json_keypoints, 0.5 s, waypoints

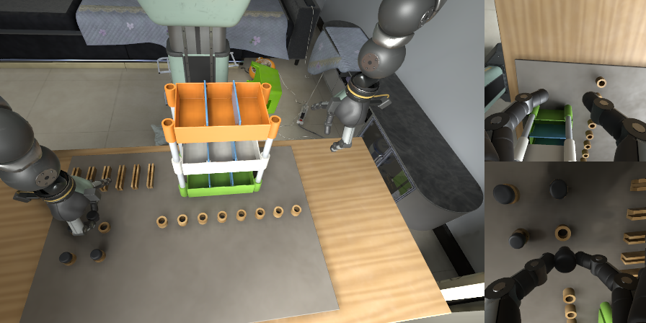R 514 -273 866, -5 0 -100, -100 0 5, 19, tips 0 -20 145, 23 90 139, 0 17 146, -23 91 138. L 401 337 987, 0 0 -100, 100 -1 0, 38, tips 0 29 145, 23 -103 129, 0 -27 147, -23 -102 129. Base. Camera 778 10 1458, -55 14 -82, 12 99 9
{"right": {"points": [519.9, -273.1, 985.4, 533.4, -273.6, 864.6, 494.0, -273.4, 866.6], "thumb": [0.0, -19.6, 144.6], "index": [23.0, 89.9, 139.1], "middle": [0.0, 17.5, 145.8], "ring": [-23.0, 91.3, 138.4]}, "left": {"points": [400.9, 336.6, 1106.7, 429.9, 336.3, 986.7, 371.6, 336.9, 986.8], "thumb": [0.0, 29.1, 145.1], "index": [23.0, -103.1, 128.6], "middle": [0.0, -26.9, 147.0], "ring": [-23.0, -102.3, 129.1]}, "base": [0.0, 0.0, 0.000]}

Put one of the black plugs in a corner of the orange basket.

{"right": {"points": [512.4, -238.0, 1106.7, 517.9, -238.6, 986.2, 493.5, -238.5, 987.6], "thumb": [0.0, -9.0, 140.9], "index": [23.0, 79.5, 144.1], "middle": [0.0, 1.7, 140.0], "ring": [-23.0, 87.9, 140.1]}, "left": {"points": [400.5, 336.9, 1106.8, 429.4, 336.5, 986.8, 371.4, 337.2, 986.8], "thumb": [0.0, 29.0, 145.2], "index": [23.0, -102.4, 129.0], "middle": [0.0, -27.0, 147.0], "ring": [-23.0, -102.1, 129.4]}}
